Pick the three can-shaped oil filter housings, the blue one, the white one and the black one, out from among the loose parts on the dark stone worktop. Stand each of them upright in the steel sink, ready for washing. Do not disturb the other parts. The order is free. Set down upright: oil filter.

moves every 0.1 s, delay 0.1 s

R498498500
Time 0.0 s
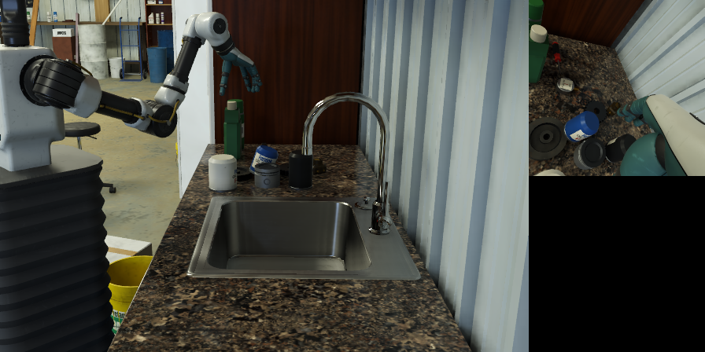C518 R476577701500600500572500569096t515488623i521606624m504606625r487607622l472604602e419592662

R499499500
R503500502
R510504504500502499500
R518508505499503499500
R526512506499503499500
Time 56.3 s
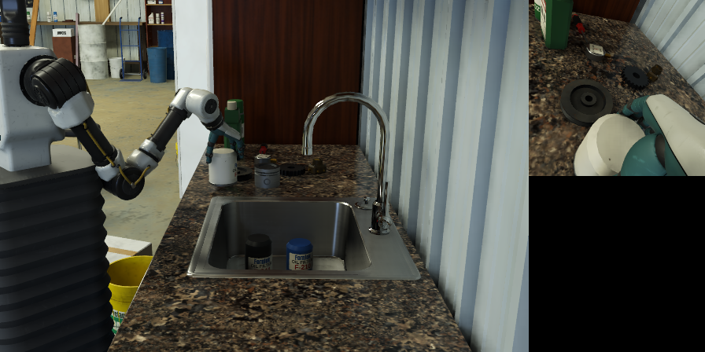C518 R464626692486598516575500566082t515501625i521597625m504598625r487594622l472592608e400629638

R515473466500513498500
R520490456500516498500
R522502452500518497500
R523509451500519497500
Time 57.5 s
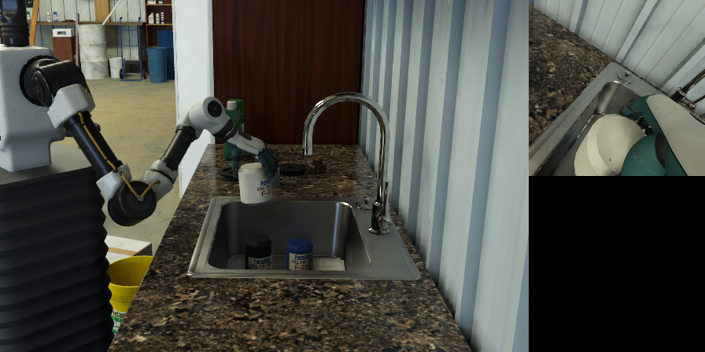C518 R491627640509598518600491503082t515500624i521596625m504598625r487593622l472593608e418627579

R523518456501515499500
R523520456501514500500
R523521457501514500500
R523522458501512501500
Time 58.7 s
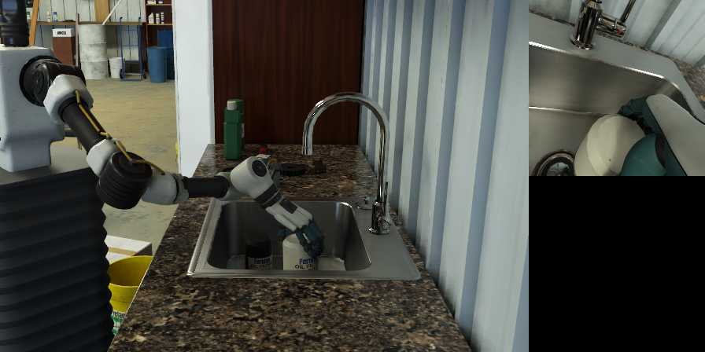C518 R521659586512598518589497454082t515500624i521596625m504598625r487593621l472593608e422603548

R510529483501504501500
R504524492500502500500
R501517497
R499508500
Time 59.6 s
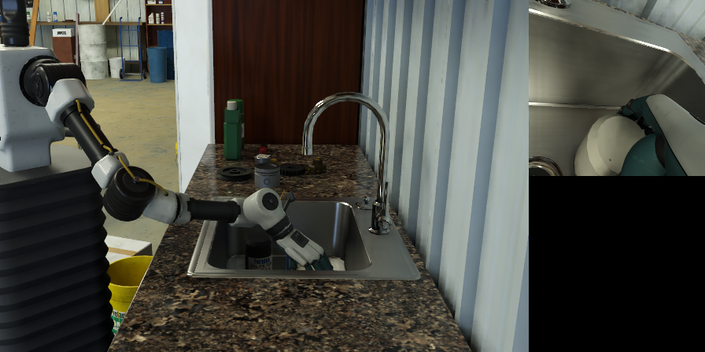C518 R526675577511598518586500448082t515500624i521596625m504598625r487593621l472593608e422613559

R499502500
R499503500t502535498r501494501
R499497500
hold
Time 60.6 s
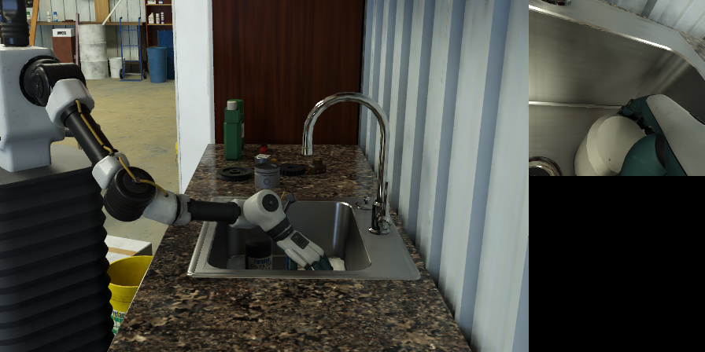C518 R526676577511598518586499448082t515500624i521596625m504598625r487593622l472593608e422614560

R499499500t500499500i500501500m500501500r500501500
Rt500498500i500502500m500502500r500502500l500502499
Rt500496500i500503500m500504500r500504500l500504498
R499492500t500491499i500509499m500507500r500509500l500511495
R499482501t500490498r500508500
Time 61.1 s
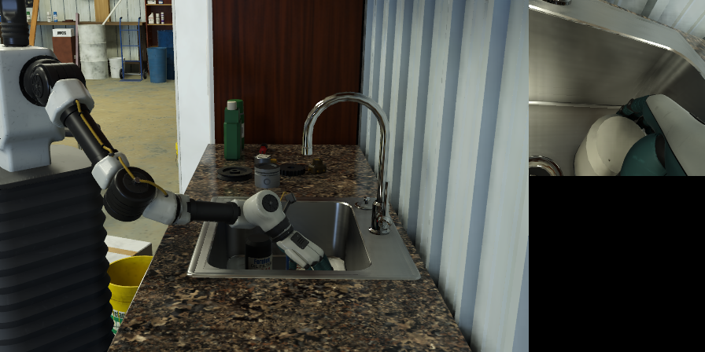C518 R526676577511598518586499448088t516496624i521599625m504600625r487595622l472595607e422614560

R498470501t500494499i500503499r500507500
R497461502r500505500
R487462512499498499500
R474471527498495498500i500503499
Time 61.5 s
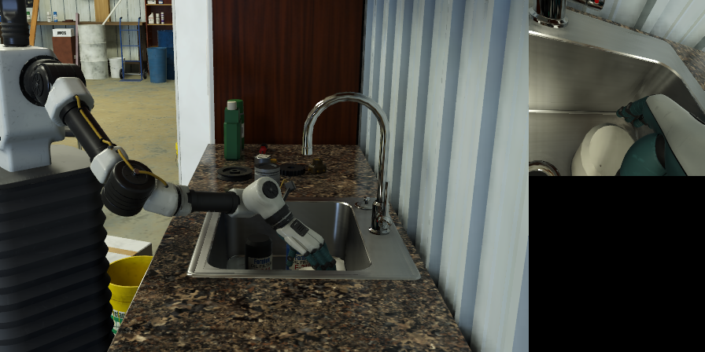C518 R526666577512598518585499448096t515487623i521603625m504606625r487606622l472604602e423607553

R463480537497493497500
R459483540497493496500
R460483540497493496500
R462482541498493496500
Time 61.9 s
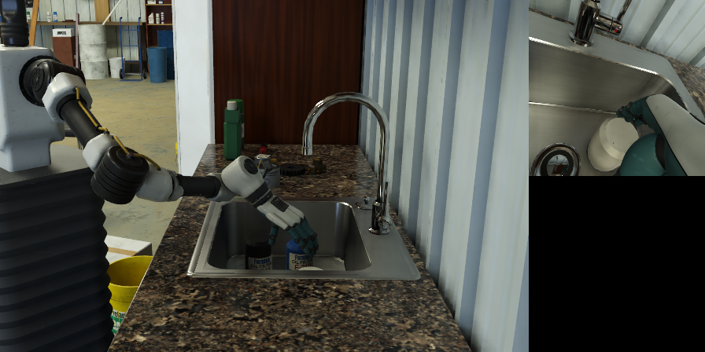C518 R513656590515598515589493455096t515487623i521604625m504606625r487607622l472604602e421597543

R468478541499495498500
R474472542
R483465541500501501500
R493460538501504503500
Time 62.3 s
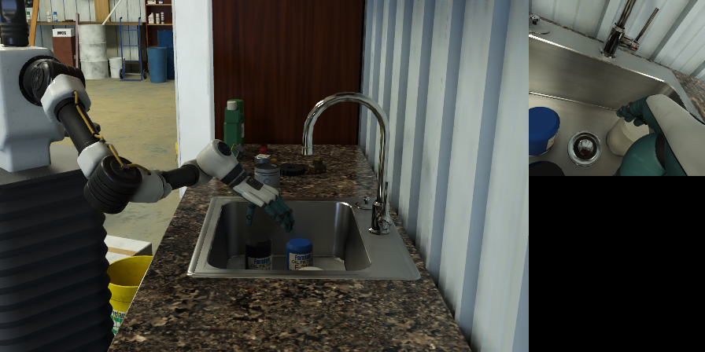C518 R500647607518597514592489461096t515487623i521604625m504606625r487607622l472604602e417606547

R503459533503506504500
R509461527503508505500
R511468519503508505500
R510474513503506504500
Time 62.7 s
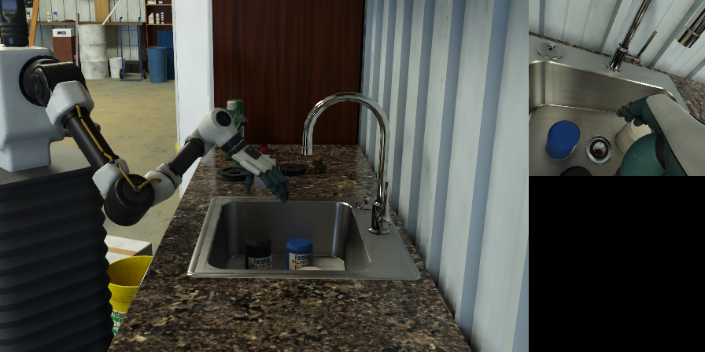C518 R500631620514598516589495454096t515487623i521604625m504606625r487607622l472604602e421621570

R507483507502504502500
R502491503
R499497501
hold
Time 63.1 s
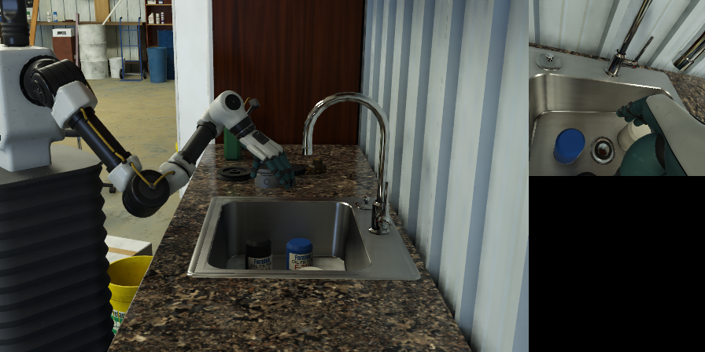C518 R503624624511598518586500448096t515487623i521604625m504606625r487607622l472604602e426621582

hold
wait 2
R500499500
hold
R499499501
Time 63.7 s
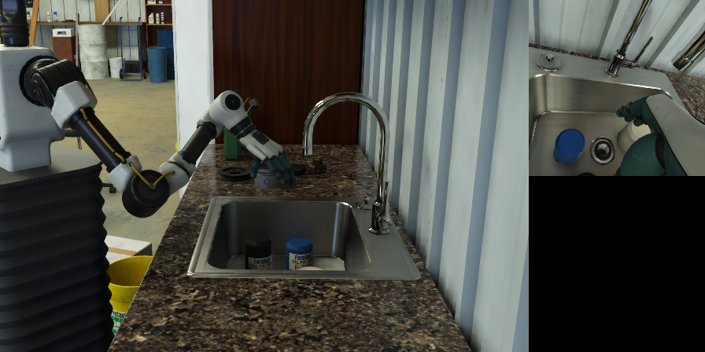C518 R503624624511598518586500448096t515487623i521604625m504606625r487607622l472604602e426621582

hold
hold
hold
hold
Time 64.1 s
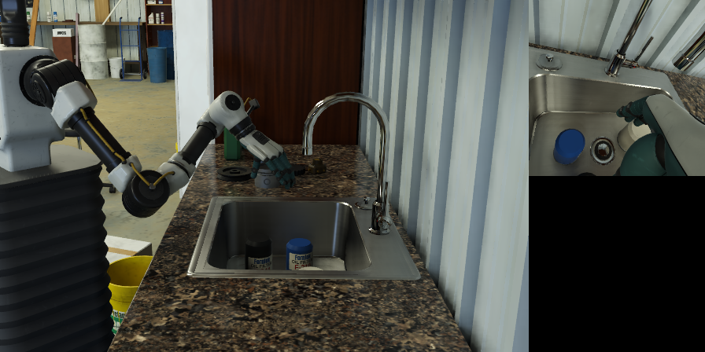C518 R503624624511598518586500448096t515487623i521604625m504606625r487607622l472604602e426621582

hold
hold
hold
hold
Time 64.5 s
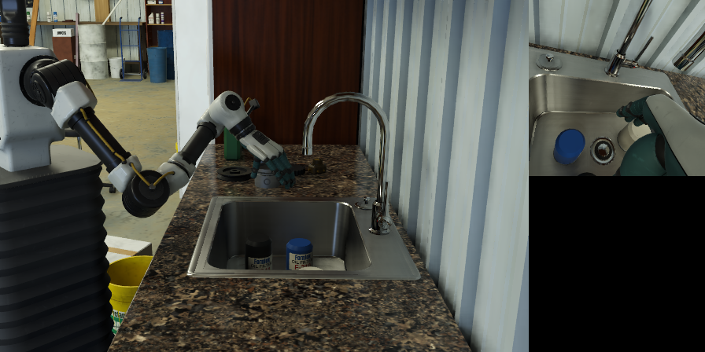C518 R503624624511598518586500448096t515487623i521604625m504606625r487607622l472604602e426621582

hold
hold
hold
hold
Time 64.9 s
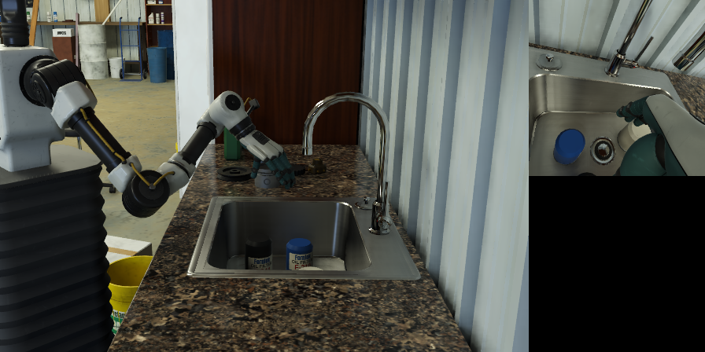C518 R503624624511598518586500448096t515487623i521604625m504606625r487607622l472604602e426621582

done
